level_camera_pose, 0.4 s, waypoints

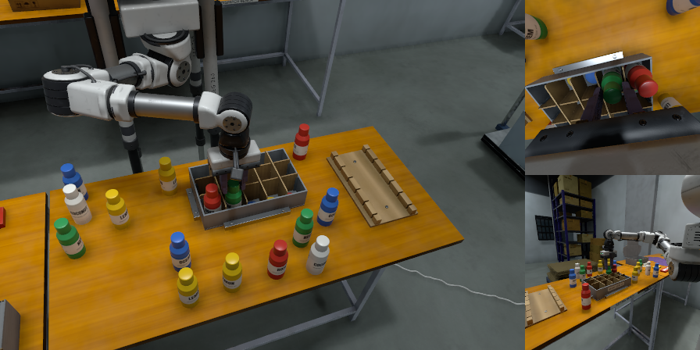R -26 713 616, -1 100 0, -94 -1 -34, 35. Base. Camera 824, 5 73 68, 100 -6 0
R493678404499600500406499466035 B500500500

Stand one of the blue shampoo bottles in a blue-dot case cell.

R493676404500600500406500466040 B499500500
